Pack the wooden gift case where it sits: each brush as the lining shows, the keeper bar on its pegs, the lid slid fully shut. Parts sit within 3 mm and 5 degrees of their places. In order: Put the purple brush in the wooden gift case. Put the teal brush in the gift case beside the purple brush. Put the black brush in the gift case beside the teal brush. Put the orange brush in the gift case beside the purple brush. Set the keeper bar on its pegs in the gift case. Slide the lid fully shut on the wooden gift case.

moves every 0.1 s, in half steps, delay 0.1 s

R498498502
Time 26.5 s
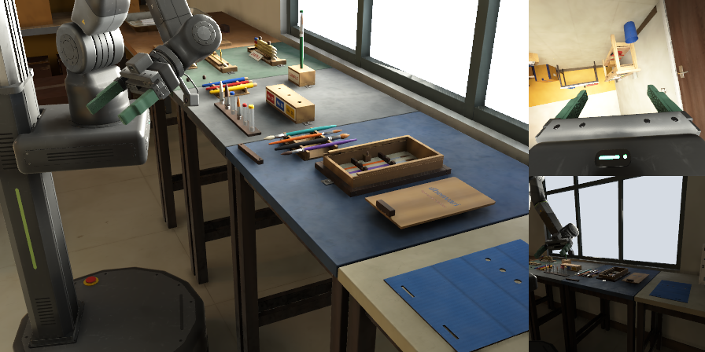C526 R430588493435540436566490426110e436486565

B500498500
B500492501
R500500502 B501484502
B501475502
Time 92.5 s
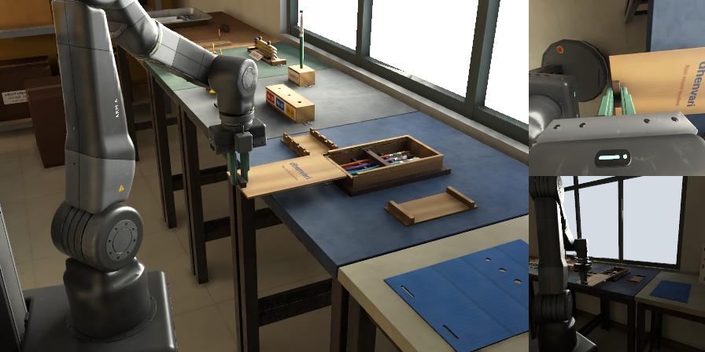C526 R485642532500600500592500539013e433526482

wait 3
R502500498
hold
hold
R500498500
hold
R502500502
R506502504
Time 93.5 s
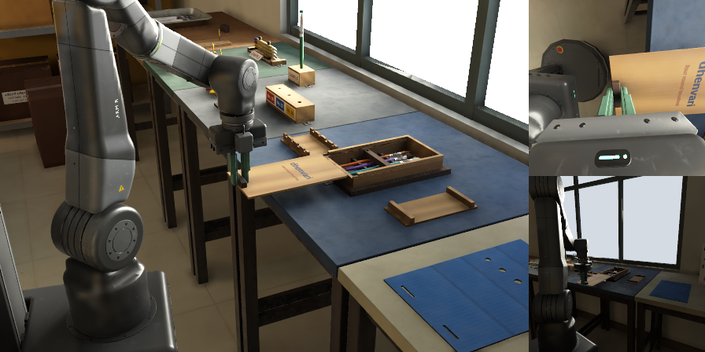C526 R485642532500600500592500539013e433526482

R510502504
R510502504
R510502504
R508502502
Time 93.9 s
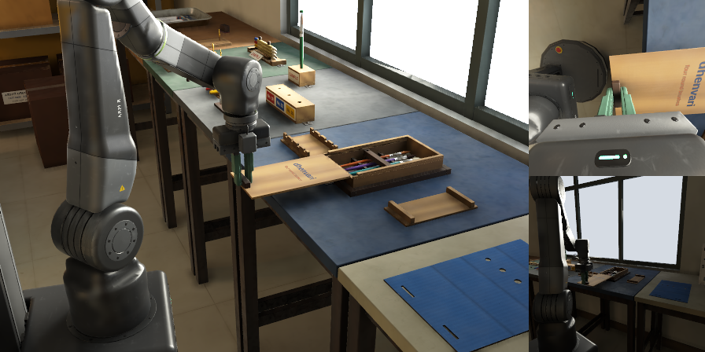C526 R487643533500600500592500539013e435526484

R508500502500500500500
R510500504500500502500
R510500504
R510500504
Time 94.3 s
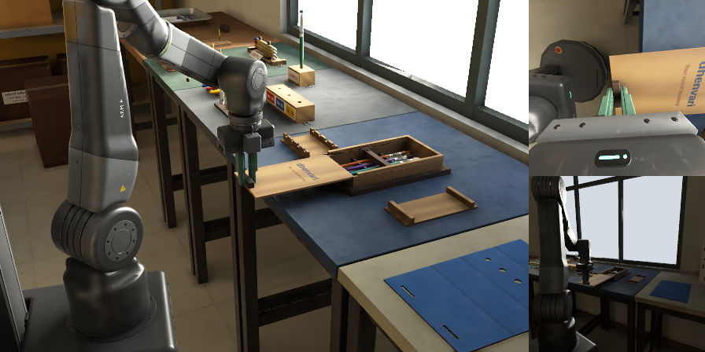C526 R489643534499600500592501539013e436526486

R510498504500500502500
R512498504
R510500502
R508500502
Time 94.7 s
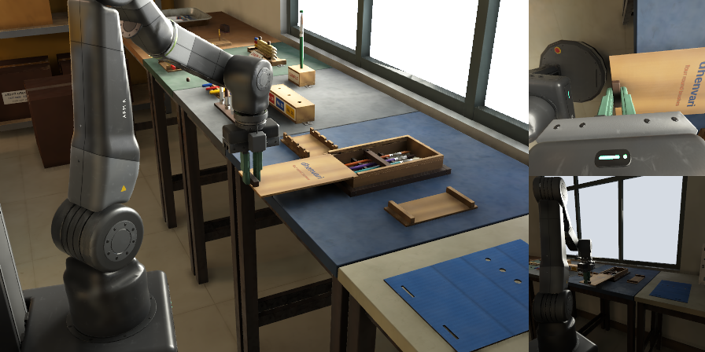C526 R492643535499600500592501539013e437527487

hold
hold
hold
R504500502
R512500506
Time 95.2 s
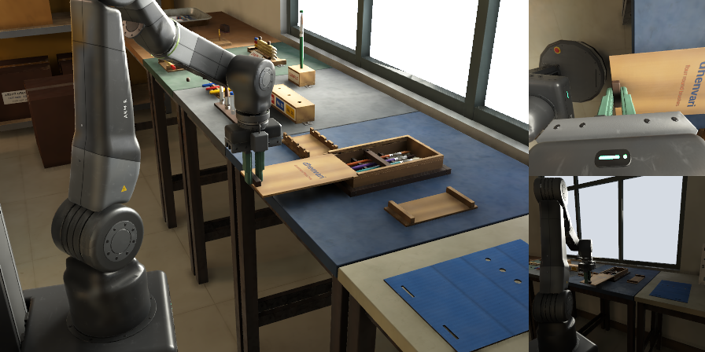C526 R493643535498600500592502539013e438527488

R532500513500500500500
R552498521500500498500
R569500529
R577500532
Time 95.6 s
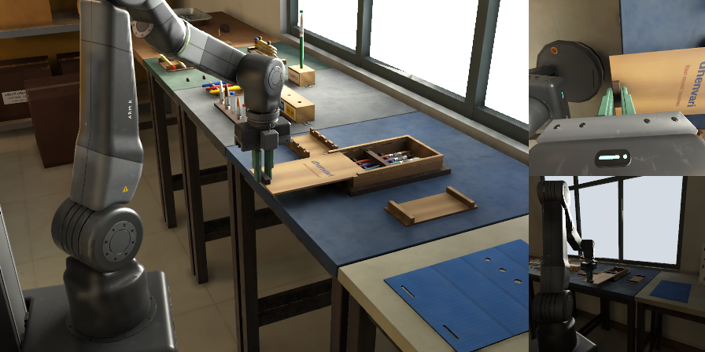C526 R499643538499600500592501539013e442528492

R581498532
R581498532
R579498532
R579498532
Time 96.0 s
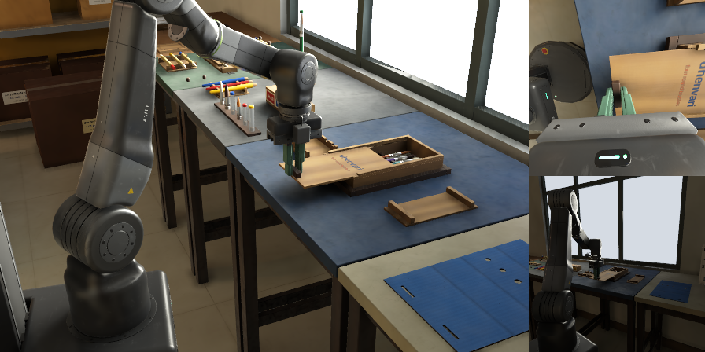C526 R517643546498600500592502539013e454533502

R579498532
R577498530502500498500
R563498527
R546496519
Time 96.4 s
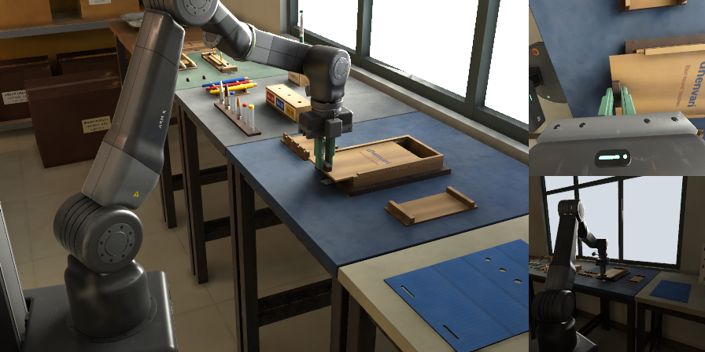C526 R534643553499600500592501539013e466540509

R530496511
R518498506
R508496502
R502496500
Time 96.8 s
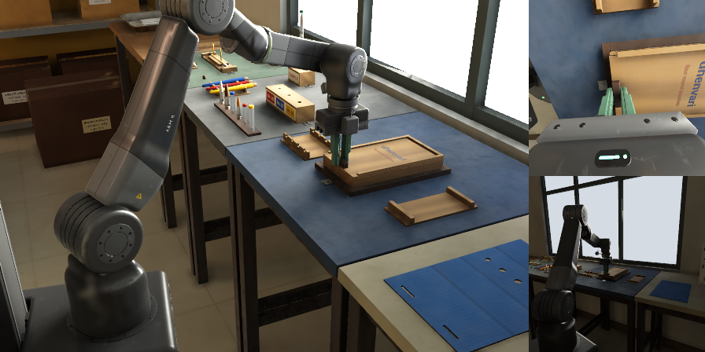C526 R542643556499600500592501539013e471544513

hold
R502498500
hold
hold
R502498500500500500537
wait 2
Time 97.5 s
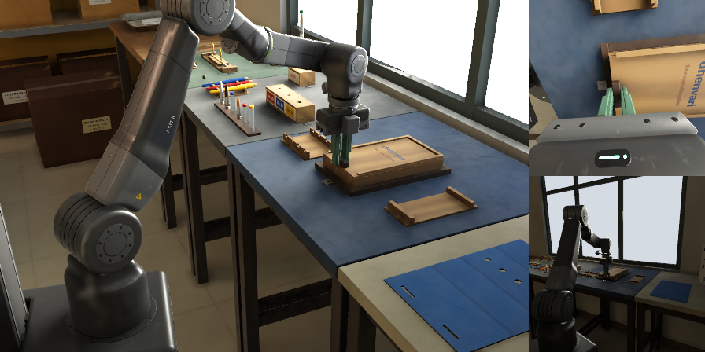C526 R542643556499600500592501539013e471544513

hold
hold
hold
R498496496
R498492498
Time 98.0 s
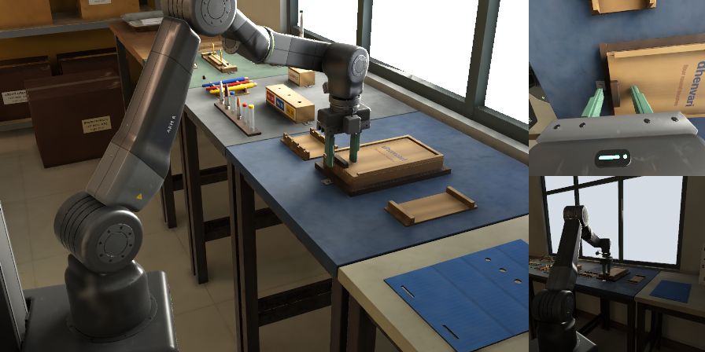C526 R542643556499600500592501539050e471544513

R498478498
R498460498
R490446494
R480436490
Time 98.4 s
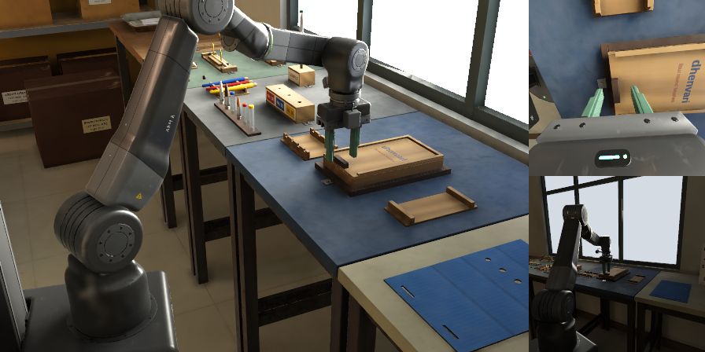C526 R542637556499600500592501539050e469542511

R466430485
R449432477
R443442473
R445456475
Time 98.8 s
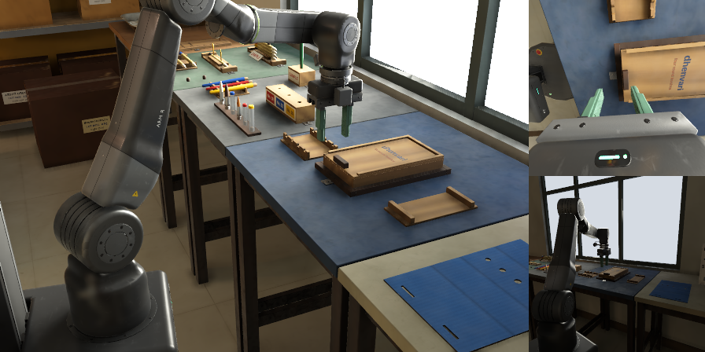C526 R534623553499600500592501539050e459535503

R460474481500500500500
R476488489
R488496496
R496498498
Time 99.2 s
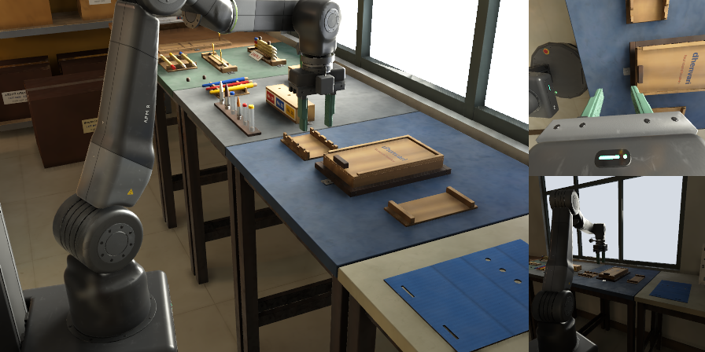C526 R526618550500600500592500539050e453532499

hold
hold
hold
hold
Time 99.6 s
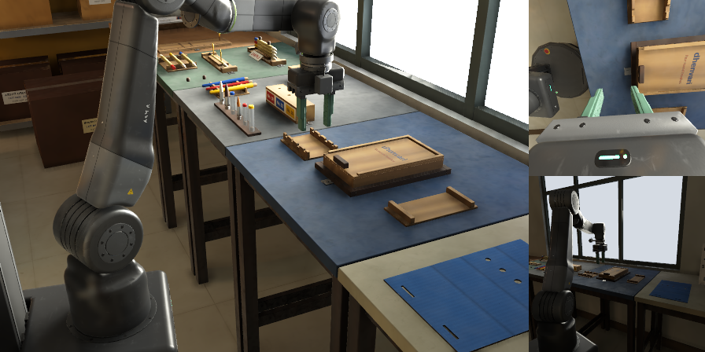C526 R526618550499600500592501539050e454532499

hold
hold
hold
hold
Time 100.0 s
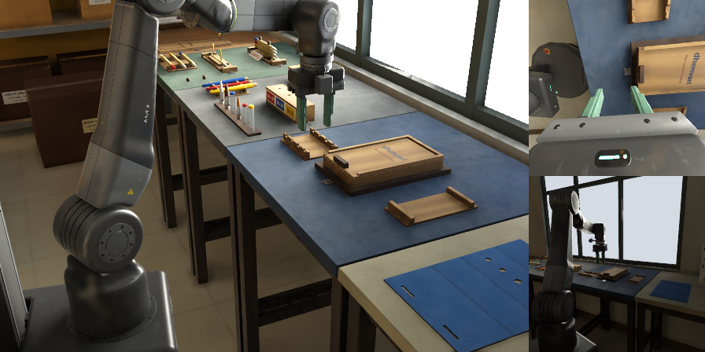C526 R526618550499600500592501539050e454532499

hold
hold
hold
hold
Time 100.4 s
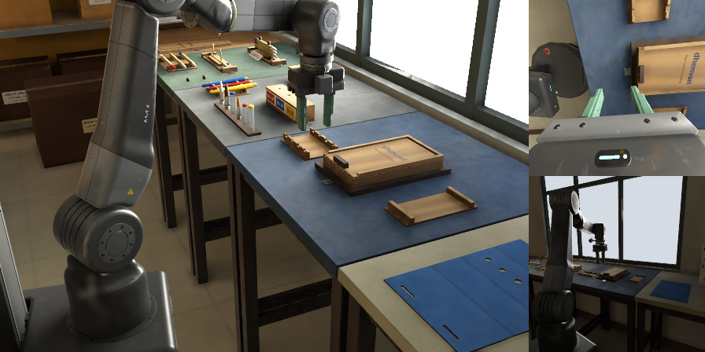C526 R526618550499600500592501539050e454532499

done
